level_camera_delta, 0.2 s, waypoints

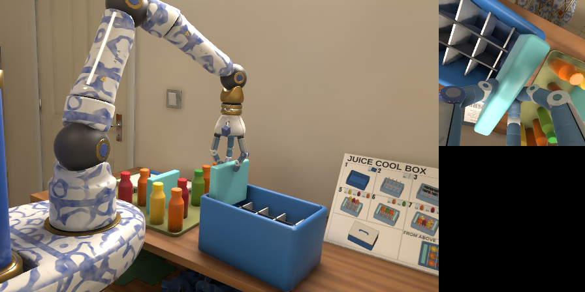R 41 253 962, 1 100 0, -77 1 63, 19, tips 0 -28 146, 8 9 142, -9 9 142. Base. Camera 493, 1 20 98, 100 -6 0

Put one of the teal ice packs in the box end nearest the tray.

R499517499500500500485t500526487i505485498m495485497 B500500500
